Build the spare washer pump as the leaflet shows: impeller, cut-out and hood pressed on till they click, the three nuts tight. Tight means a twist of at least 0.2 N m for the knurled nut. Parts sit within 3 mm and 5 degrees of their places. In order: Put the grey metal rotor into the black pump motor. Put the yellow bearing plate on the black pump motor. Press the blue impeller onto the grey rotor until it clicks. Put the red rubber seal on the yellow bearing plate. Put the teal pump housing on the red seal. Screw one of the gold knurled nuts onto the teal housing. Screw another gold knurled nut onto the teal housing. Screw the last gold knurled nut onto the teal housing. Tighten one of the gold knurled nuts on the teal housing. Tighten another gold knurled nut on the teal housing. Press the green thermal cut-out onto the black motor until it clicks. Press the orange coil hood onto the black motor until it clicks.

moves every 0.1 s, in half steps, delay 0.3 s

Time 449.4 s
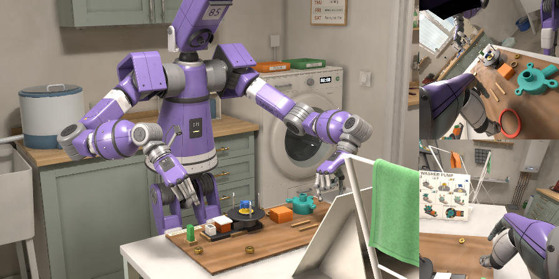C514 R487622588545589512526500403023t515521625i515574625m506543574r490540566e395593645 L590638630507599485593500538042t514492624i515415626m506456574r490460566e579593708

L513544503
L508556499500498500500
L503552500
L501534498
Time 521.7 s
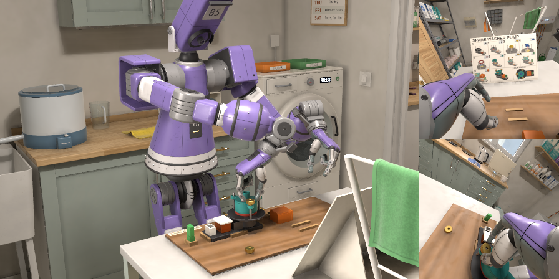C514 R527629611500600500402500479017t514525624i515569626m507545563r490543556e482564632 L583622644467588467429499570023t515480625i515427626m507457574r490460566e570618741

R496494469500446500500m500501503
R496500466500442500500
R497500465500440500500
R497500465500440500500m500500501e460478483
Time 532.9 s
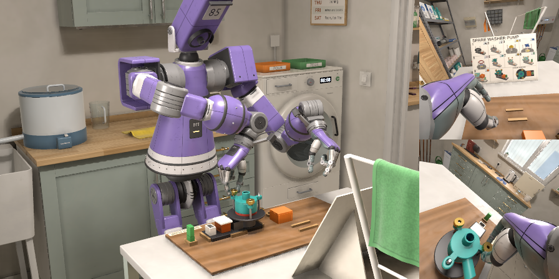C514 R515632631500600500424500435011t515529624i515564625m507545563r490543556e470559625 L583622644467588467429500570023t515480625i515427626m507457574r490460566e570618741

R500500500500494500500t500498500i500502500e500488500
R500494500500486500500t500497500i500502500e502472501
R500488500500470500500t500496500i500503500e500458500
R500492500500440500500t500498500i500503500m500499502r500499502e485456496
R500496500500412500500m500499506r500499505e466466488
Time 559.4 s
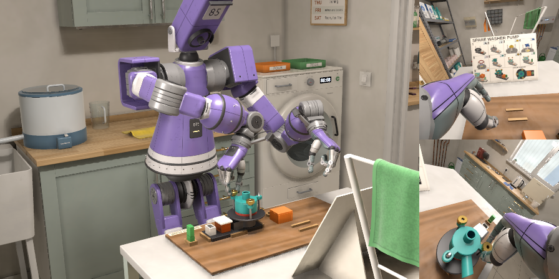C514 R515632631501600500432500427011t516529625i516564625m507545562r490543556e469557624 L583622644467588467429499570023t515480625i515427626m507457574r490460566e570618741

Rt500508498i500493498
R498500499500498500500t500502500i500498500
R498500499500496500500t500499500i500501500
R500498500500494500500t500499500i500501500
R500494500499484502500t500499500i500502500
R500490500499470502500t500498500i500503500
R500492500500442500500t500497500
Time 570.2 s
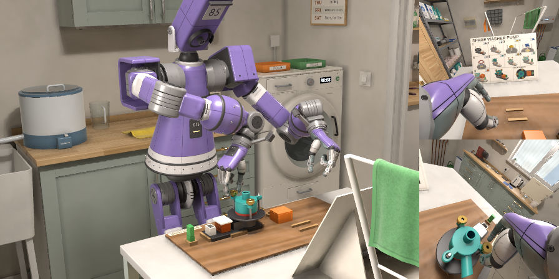C514 R515632631500600500431500427020t515523625i515571626m507543574r490541565e469559624 L583622644467588467429500570023t515480625i515427626m507457574r490460566e579610747

Le539434513
Le534438509
Le529440505
Le523444503
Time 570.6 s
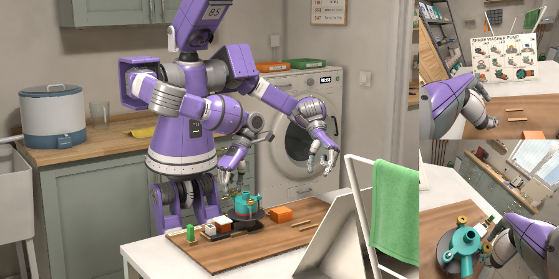C514 R515632631500600500431500427020t515523625i515571626m507543574r490541565e469558624 L583622644467588467429500570023t515480625i515427626m507457574r490460566e589596751

Le520446500
Le517450498
Le515454497
Le512454497
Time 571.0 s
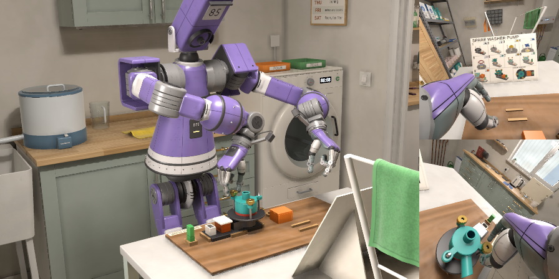C514 R515632631500600500431500427020t515523625i515571626m507543574r490541565e469559624 L583622644467588467429500570023t515480625i515427626m507457574r490460566e595584752

Le509456495
Le508458493
Le508460493
L502502501e507460491
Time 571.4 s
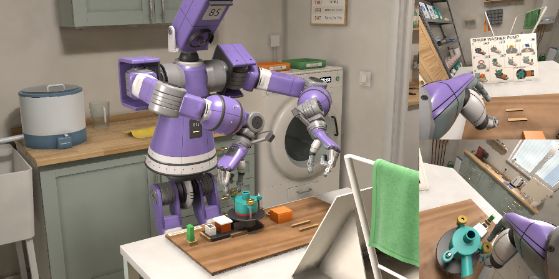C514 R515632631500600500431500427020t515523625i515571626m507543574r490541565e469559624 L583622644467588467429500570023t515480625i515427626m507457574r490460566e599574751

Le507458491
Le504458488
R500498500 L497500500e503464487
R501494498e503486502 L492498501501498498500e501478488
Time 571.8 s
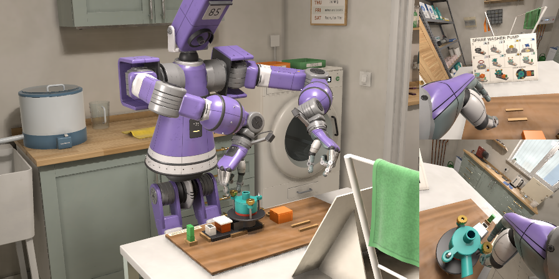C514 R515632631500600500431500427020t515523625i515571626m507543574r490541565e469559624 L583622644467588467429500570023t515480625i515427626m507457574r490460566e600566750

R498488499e504474501 L482502504505492497500e501494486
R497460495498496499500e499442502 L465500506508482493500
R489442489497492498500e487424500 L445500508513472490500
R475440473495484493500e459426493 L426498510517460488500
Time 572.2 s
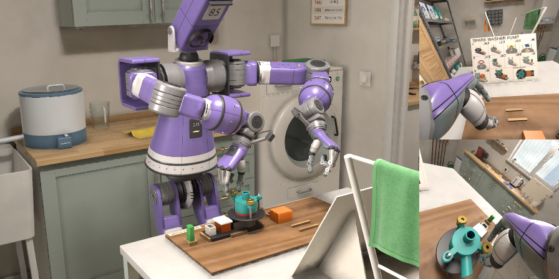C514 R515632631500600500431500427020t515523625i515571626m507543574r490541565e469558624 L583622644467588467429500570023t515480625i515427626m507457574r490460566e601559748

R461454456493474489500 L413498510521454486500
R447472435490462484500e387474475 L407500511524450486500
R435490424489454481500 L407502511527450488500
R431500420490452480500 L406508513529450489500
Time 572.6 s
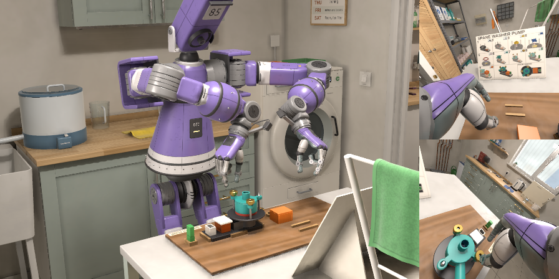C514 R514623630502600498434500425020t515523625i515571626m507543574r490541565e466545624 L576622646476592468419499559023t515480625i515427626m507457574r490460566e600559738

R431500420490450477500e319520507 L408518514529452492500e418510359
R430502417493450477500e308536530 L413542513527454495500e411500377
R427502415494448475500e308544553 L423566511525458497500e409496393
R427506415497450475500e334544568 L443584508520468500500e426518426
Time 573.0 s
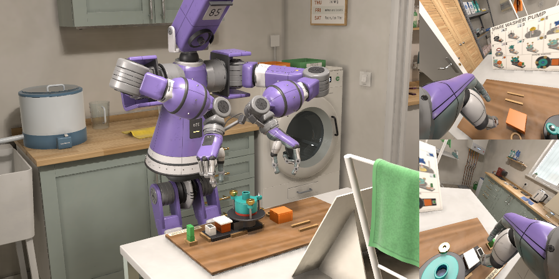C514 R503619616514599494458500409020t515523625i515571626m507543574r490541565e438541620 L558622649493597479404499528023t515480625i515427626m507457574r490460566e591562709

R430510414499450476500e361546573 L461590505514478501500e445542454
R438510423500456477500e406536561 L482580504507488501500e468548480
R450512435500464480500 L493568502
R463510453501474486500 L500544500
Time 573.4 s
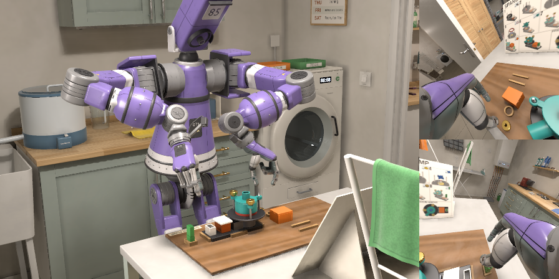C514 R488619597534594500497501400020t515523625i515571626m507543574r490541565e402549629 L540635652501600496400500495023t515480625i515427626m507457574r490460566e575563688

R476506469500484490500 L500522500e498524506
R490502484 L500508500
hold
hold
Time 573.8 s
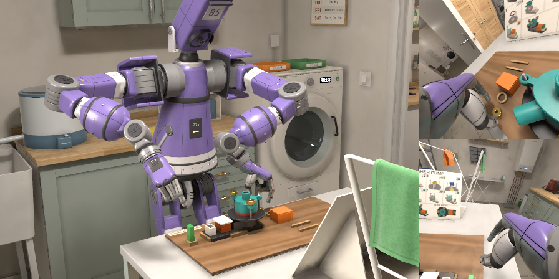C514 R478621585544589511523500403020t515523625i515571626m507543574r490541565e389554638 L538649652501600500401501489023t515480625i515427626m507457574r490460566e570572685

hold
hold
L500502500
L500506500
L500518500
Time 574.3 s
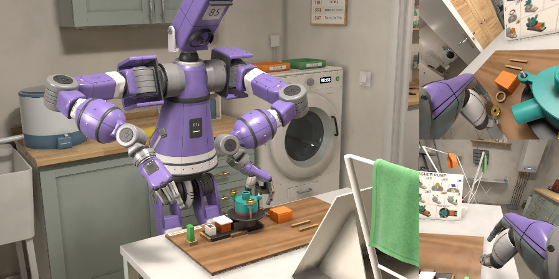C514 R477622583546588512526500403020t515523625i515571626m507543574r490541565e388554638 L538650652500600500401500490023t515480625i515427626m507457574r490460566e570573686

L500526500502498501500
L500526500
L500518500500500500500
L500510500
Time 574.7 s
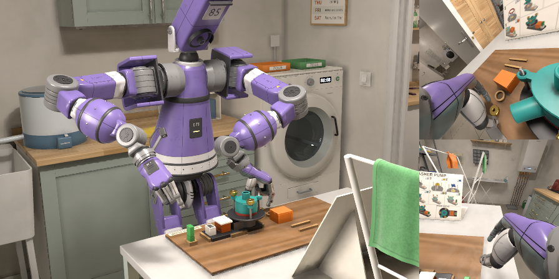C514 R477622583546588512526500403020t515523625i515571626m507543574r490541565e388554638 L538652652500600500401500490023t515480625i515427626m507457574r490460566e569574686

hold
hold
hold
hold
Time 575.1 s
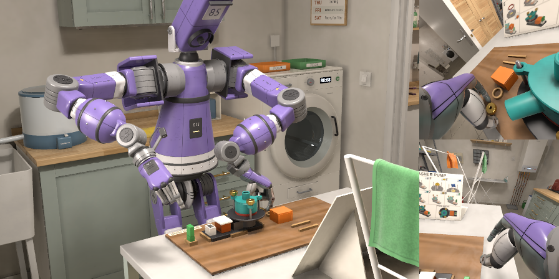C514 R477622583546588512526500403020t515523625i515571626m507543574r490541565e388554638 L538655652500600500401500489023t515480625i515427626m507457574r490460566e569577686

Lt500494500i500505500
hold
Lt500494500i500506500
Lt500495500i500506500
Lt500495500i500506500
Lt500495500i500506500
Lt500497499i500504499
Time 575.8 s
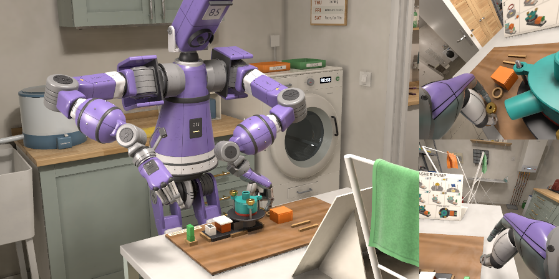C514 R477622583546588512526500403020t515523625i515571626m507543574r490541565e388554638 L538655652500600500401500489015t515474625i515432626m507457574r490460566e569577686

Lt501493498i501508498m500499498r500500499
Lt501489496i502512496m500500497r500500497
Lt501488496m500500497
L500492500t501487496i502513496m500500497r500500497
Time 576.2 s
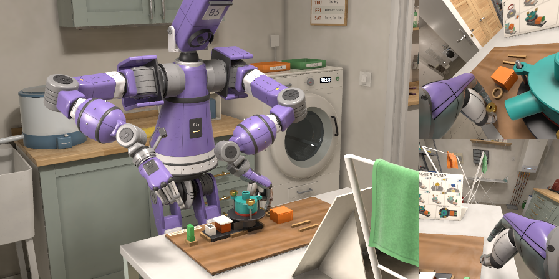C514 R477622583546588512526500403020t515523625i515571626m507543574r490541565e388554638 L538655652500600500401500489011t515472625i515435626m507457574r490460566e569577686

L500480500t501487497m500500497r500500497
L501458498t501491498i501509498m500500497
L501434496t501494499i501506499m500500497r500500497
L498418486500502500500m500500497r500499498e509450495
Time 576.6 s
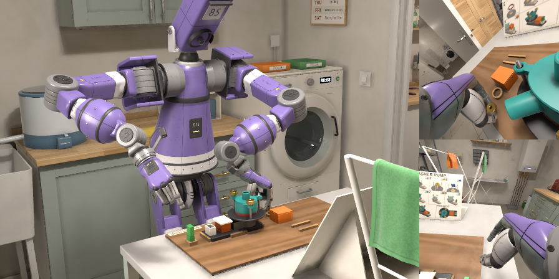C514 R477622583546588512526500403020t515523625i515571626m507543574r490541565e388554638 L538655652500600500401500489010t515471624i515436625m507457571r490460563e569577686

L495414471500504500500t500493499i501507498m500499498e500444487
L493414451500506500500t500493499r500499499
L491418434500508500500r500499500
L490432429501510498500e468438472
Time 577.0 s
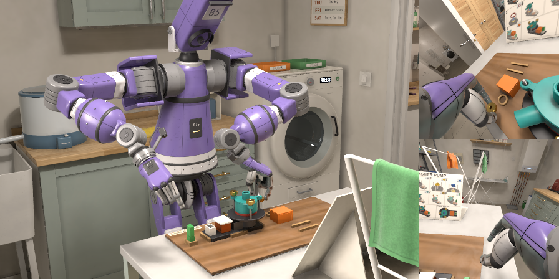C514 R477622583546588512526500403020t515523625i515571626m507543574r490541565e388554638 L538645652500600500401500489011t515472624i515436626m507456568r490460560e571570686

L490450426500510500500e461442472
L492474435500508500500e465468477
L495506455500506500500t500491498e474500485
L499522476t500490498i501508498r500500499
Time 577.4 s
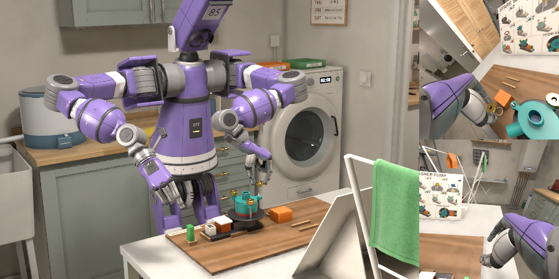C514 R477622583546588512526500403020t515523625i515571626m507543574r490541565e388554638 L536627639500600500400500495011t515472625i515436626m507455566r490458559e567559682

L499520492t501489497i502510497m500500499r500500498
L498512499t501493498i501506498r500500499
hold
L500502500m500500501r500500501
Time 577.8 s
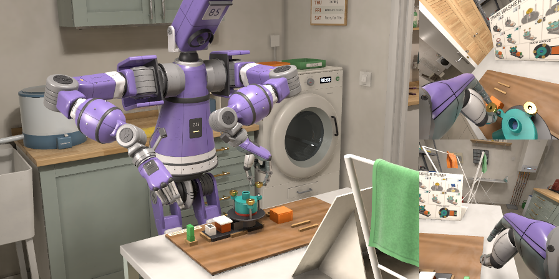C514 R477622583546588512526500403020t515523625i515571626m507543574r490541565e388554638 L535626629500600501400500499011t514472625i515436626m507455566r490458559e561556678

Li501507499
hold
hold
hold
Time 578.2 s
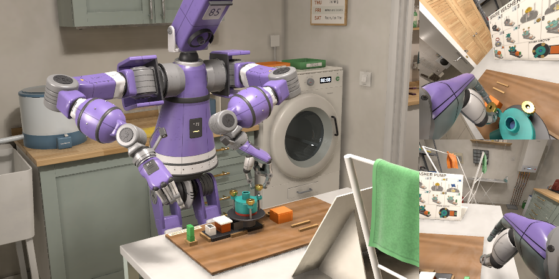C514 R477622583546588512526500403020t515523625i515571626m507543574r490541565e388554638 L535627629500600500400500500011t515471624i515435625m507455565r490458558e561557678

hold
L500502500
L499506502
L499508502
L499510502
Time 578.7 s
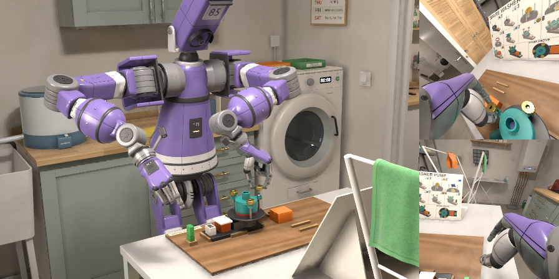C514 R477622583546588512526500403020t515523625i515571626m507543574r490541565e388554638 L535627629500600500400500499011t515471624i515435626m507455566r490458558e561557678

L502512501
L502514501
L500512500
L500508500
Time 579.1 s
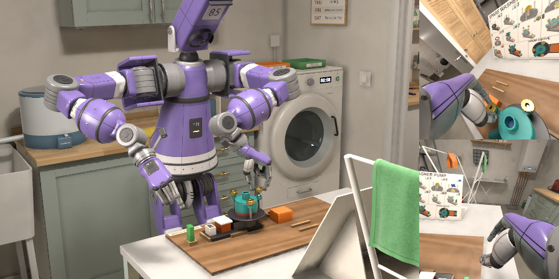C514 R477622583546588512526500403020t515523625i515571626m507543574r490541565e388554638 L535629629500600500400500499011t515471624i515435626m507455566r490458558e561558678

L500504500
hold
hold
Le503512502
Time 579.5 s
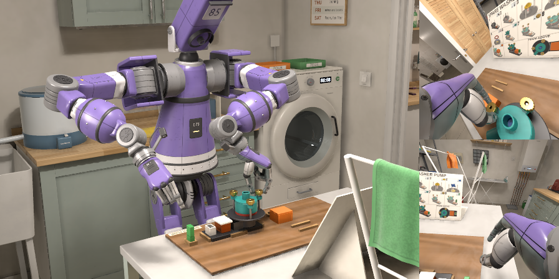C514 R477622583546588512526500403020t515523625i515571626m507543574r490541565e388554638 L535631630500600500400500499011t515471624i515435626m507455566r490458558e561559678

Le509536507
Le510556513
L500502500t501494499r500500501e509564515
Lt501493499i501508498e503564515
L500502500500514500500t501494499i501507498
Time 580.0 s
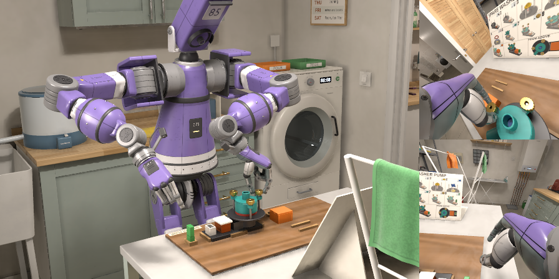C514 R477622583546588512526500403020t515523625i515571626m507543574r490541565e388554638 L535631630500600500400500500011t515471624i515435626m507455566r490458558e561563678

L500500500500540500500t501492499i501508498r500500499e526482513
L500500500499570502500t500491498i501509498m500500499e545454520
L500500500499596502500t500493498i501508498
L500502500500610500500
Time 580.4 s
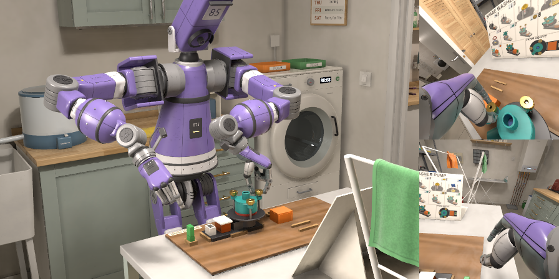C514 R477622583546588512526500403020t515523625i515571626m507543574r490541565e388554638 L535631630500600500400500506011t515471625i515435626m507455566r490458559e563574681

L500502500500612500500t499493498i501509497
L500502500500614500500t499491498i501510497r500500499
L500500500499614502500i502511497m500500499r500499499e564472571
L500500500500612503500t500489497i502512497m500500498r500499498
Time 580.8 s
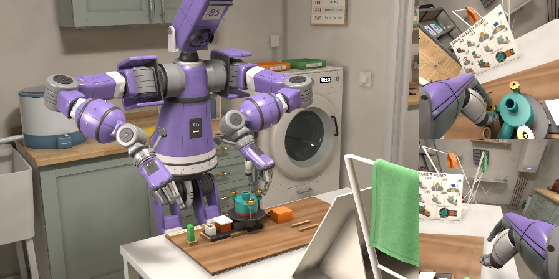C514 R477622583546588512526500403020t515523625i515571626m507543574r490541565e388554638 L535631629500600500425500567011t516471624i515435626m507455565r490458558e574566688

L500502500502610501500t500488497i502514496
L500502500502600501500e519456528
L500500500500578503500t500489497
L500500500500562503500
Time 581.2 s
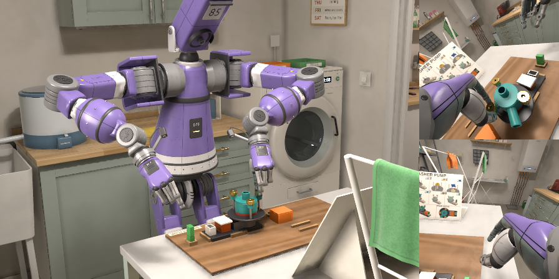C514 R477622583546588512526500403020t515523625i515571626m507543574r490541565e388554638 L535631629501600500496500600010t515470624i515435626m507455564r490457557e586560701

L501502498500556503500
L501500498500554500500
L501500498498558499500e503546502
L498500499500562500500e505582507
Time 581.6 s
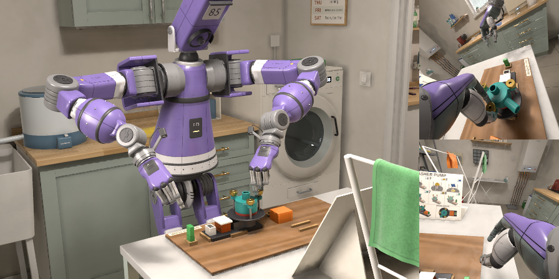C514 R477622583546588512526500403020t515523625i515571626m507543574r490541565e388554638 L535632629500600500548500588010t515470624i515435626m507455563r490457556e588552704

L500502500502566501500e496590499
L500502500500576500500
L500500500500594500500
L500502500500608500500
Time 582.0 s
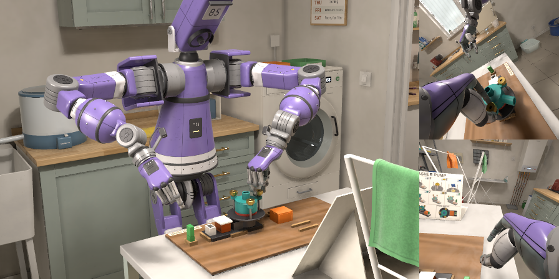C514 R477622583545588512526500403020t515523625i515571626m507543574r490541565e388554638 L535631629500600500579500561010t515471624i515436625m507456563r490457556e588559704

L500502500500612500500
L500502500498612499500e412500418
L500500500500614497500
L498500499500618497500
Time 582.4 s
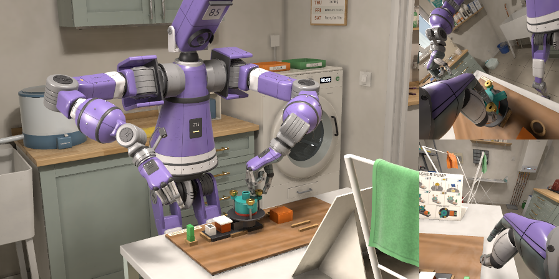C514 R477622583546588512526500403020t515523625i515571626m507543574r490541565e388554638 L535632629500600500600500509010t515471624i515436625m507456563r490457556e581570696

L500502500500616497500
L500500500498616496500
L500500500499616494500e423482465
L500500500499602494500
